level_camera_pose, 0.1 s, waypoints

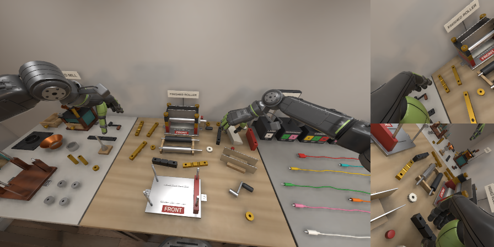R 222 448 436, -1 98 20, -100 -2 1, 33, tips 15 23 124, 21 70 125, 4 71 125, -12 71 121, -27 73 109. L -273 315 367, 0 100 0, -9 0 -100, 96, tips 15 12 123, 21 -106 124, 4 -106 125, -13 -107 122, -28 -104 102. Base. Camera 548, 0 67 74, 100 0 0
R556612359499598520400498501033t500500500i500500500m500500500r500500500l500500500 L432579342500600500491500400096t500500500i500500500m500500500r500500500l500500500 B500500500

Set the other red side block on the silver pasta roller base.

R578614361497597523400496503032r500499500 L432579342500600500492500400096
